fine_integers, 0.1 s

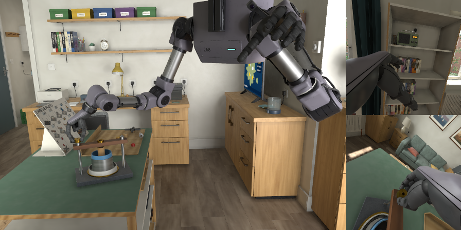R 509 -463 197, 0 1 -100, 71 -70 -1, 21, tips 14 30 124, 22 66 125, 5 67 125, -12 42 57, -27 39 52. L 566 430 598, 79 -15 -59, -46 -78 -42, 96, tips 15 12 123, 26 -105 124, 5 -106 125, -16 -106 122, -40 -102 103. Base. Camera 1095 722 607, -69 -68 -24, -70 71 -2
50885,-46302,19744,-28928,-12032,-108,2115,1433,3033,12410,2216,6587,12509,500,6708,12469,-1163,4155,5697,-2744,3884,5237,56582,42983,59811,-24853,9564,-13322,9600,1502,1198,12309,2592,-10543,12444,500,-10619,12530,-1612,-10635,12167,-3972,-10203,10318,0,0,0

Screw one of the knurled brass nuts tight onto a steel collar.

51019,-46431,19744,-31122,-4250,90,644,1875,6140,11103,2125,4895,11930,500,5120,11854,-1155,4192,5628,-2725,3908,5177,56593,42961,59810,-24860,9572,-13324,9600,1500,1195,12310,2592,-10540,12445,500,-10616,12531,-1612,-10635,12167,-3972,-10201,10319,5,2,1
